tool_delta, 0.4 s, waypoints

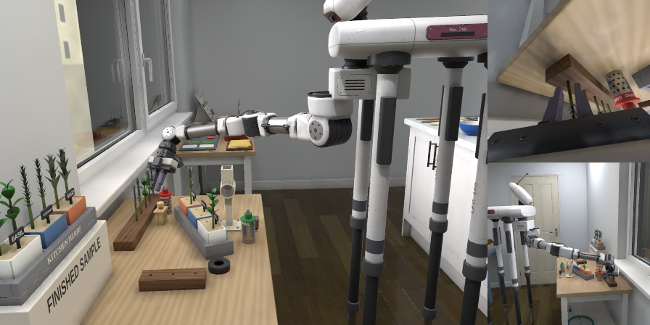R -360 478 1471, -27 82 -51, 89 0 -46, 20. Base. Camera 539, -1 25 97, 100 3 0

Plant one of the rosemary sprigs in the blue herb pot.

R500500508500500500486 B500500500
